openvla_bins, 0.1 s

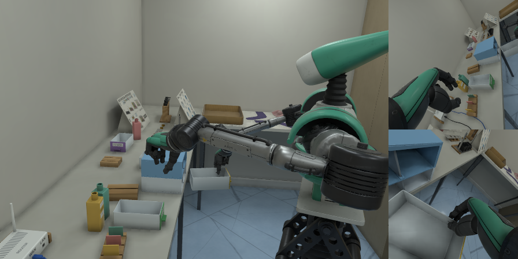R 119 209 1558, -10 98 16, -15 -18 97, 0, tips 15 41 124, 23 53 125, 5 54 124, -10 43 56, -22 42 51. L -88 98 875, -24 81 54, 49 58 -65, 26, tips 15 -26 124, 24 -67 125, 6 -67 125, -10 -40 66, -21 -39 59. Base. Camera 719, 4 -96 -29

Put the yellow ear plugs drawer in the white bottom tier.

128 133 129 126 132 130 0 128 128 128 128 128 128 128 128 128 128 128 128 128 128 128 128 128 128 128 128 128 69 128 128 128 128 128 128 128 128 128 128 128 128 128 128 128 128 128 128
